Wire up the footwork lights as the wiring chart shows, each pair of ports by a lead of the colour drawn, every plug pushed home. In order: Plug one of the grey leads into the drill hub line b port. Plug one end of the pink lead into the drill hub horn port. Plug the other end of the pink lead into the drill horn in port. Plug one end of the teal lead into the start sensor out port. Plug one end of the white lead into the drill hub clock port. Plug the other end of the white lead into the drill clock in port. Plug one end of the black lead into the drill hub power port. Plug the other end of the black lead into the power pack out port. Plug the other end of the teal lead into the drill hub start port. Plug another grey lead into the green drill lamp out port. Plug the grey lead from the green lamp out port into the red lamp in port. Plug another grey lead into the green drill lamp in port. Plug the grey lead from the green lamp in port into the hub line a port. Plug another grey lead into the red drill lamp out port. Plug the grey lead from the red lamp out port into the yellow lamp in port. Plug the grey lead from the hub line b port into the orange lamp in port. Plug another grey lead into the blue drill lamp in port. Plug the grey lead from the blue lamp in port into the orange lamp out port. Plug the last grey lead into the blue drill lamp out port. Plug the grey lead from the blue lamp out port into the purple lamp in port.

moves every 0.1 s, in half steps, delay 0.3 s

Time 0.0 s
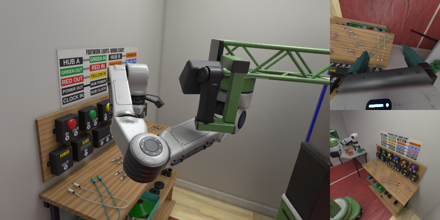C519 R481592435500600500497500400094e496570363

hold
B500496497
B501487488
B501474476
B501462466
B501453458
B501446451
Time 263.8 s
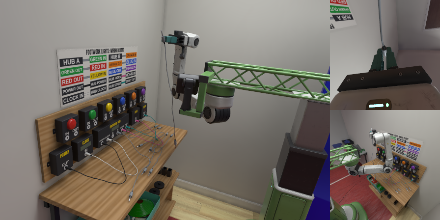C519 R501505532433500426574500433014e533584595

hold
hold
hold
hold
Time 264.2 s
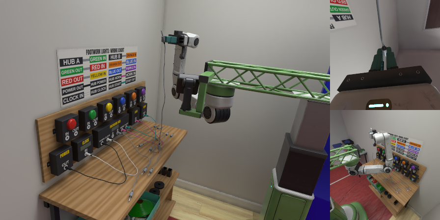C519 R501505532433500426574500433014e533584595

hold
hold
hold
hold
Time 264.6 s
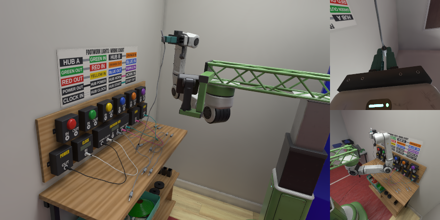C519 R501505532433500426574500433014e533584595

hold
hold
hold
hold
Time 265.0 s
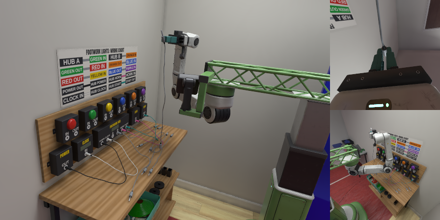C519 R501505532433500426574500433014e533584595

hold
hold
hold
hold
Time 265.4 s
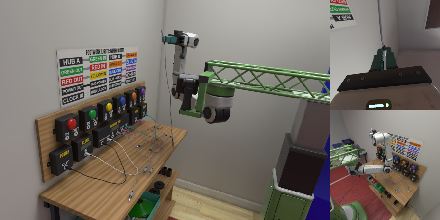C519 R501505532433500426574500433014e533584595

hold
hold
hold
hold
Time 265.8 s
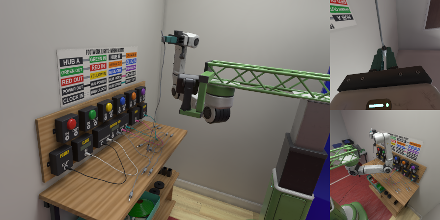C519 R501505532433500426574500433014e533584595

hold
hold
hold
hold
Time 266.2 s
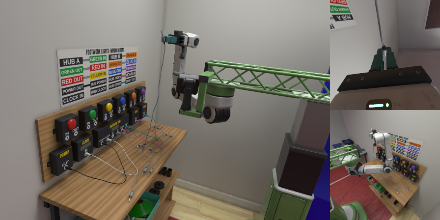C519 R501505532433500426574500433014e533584595

hold
hold
hold
hold
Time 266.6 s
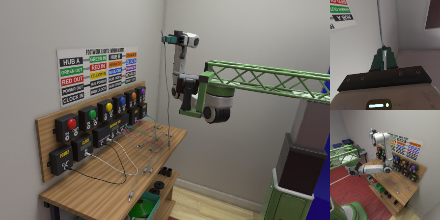C519 R501505532433500426574500433014e533584595

hold
hold
hold
hold
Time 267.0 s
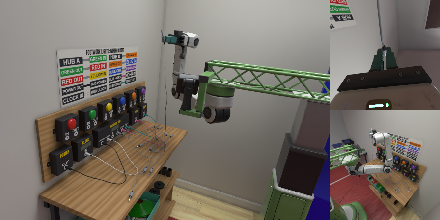C519 R501505532433500426574500433014e533584595

hold
hold
hold
hold
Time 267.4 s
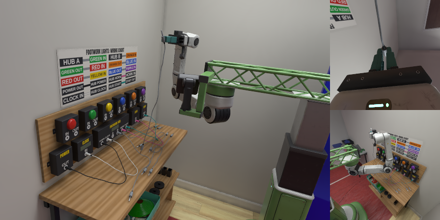C519 R501505532433500426574500433014e533584595

hold
hold
hold
hold
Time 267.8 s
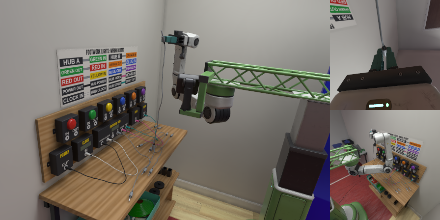C519 R501505532433500426574500433014e533584595

hold
hold
hold
hold
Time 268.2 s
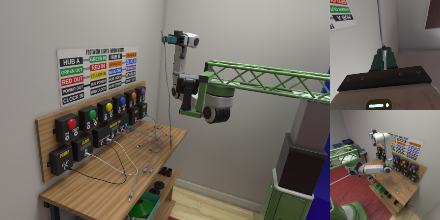C519 R501505532433500426574500433014e533584595

hold
hold
hold
hold
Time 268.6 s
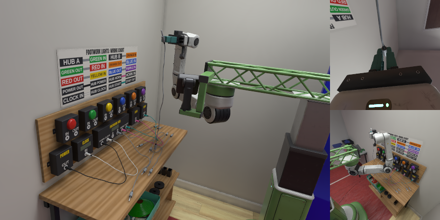C519 R501505532433500426574500433014e533584595

hold
hold
hold
hold
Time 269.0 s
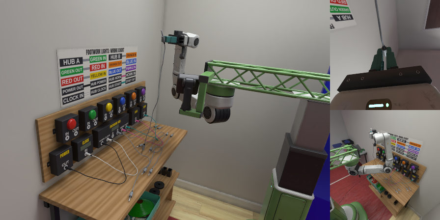C519 R501505532433500426574500433014e533584595

hold
hold
hold
hold
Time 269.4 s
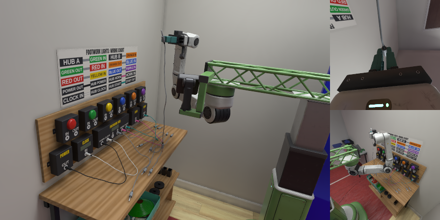C519 R501505532433500426574500433014e533584595

hold
hold
hold
hold
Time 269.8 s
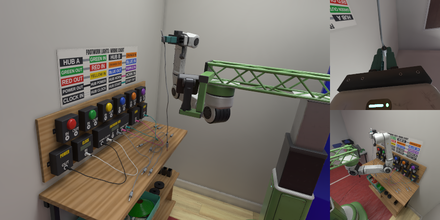C519 R501505532433500426574500433014e533584595

hold
hold
hold
hold
